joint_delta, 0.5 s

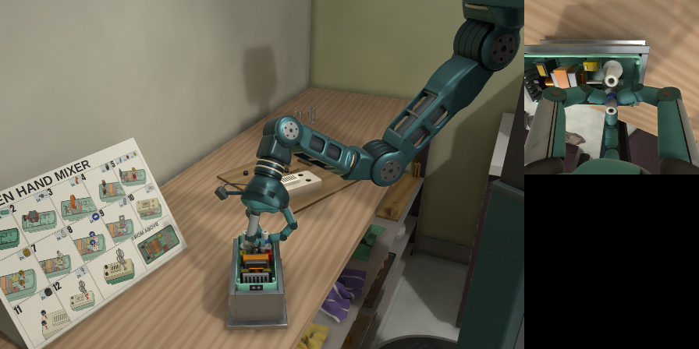R joints -73 36 85 28 -88 143, 177 523 103, -2 4 -100, 47 -88 -5, 18, tips 0 -17 136, 15 9 136, -15 9 135. Torso joints 665. Base. Camera -552 998 702, 75 -49 -45, -55 -84 -1

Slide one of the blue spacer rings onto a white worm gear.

R500495492500512494504t500497500i501501500m499501500 B500500500
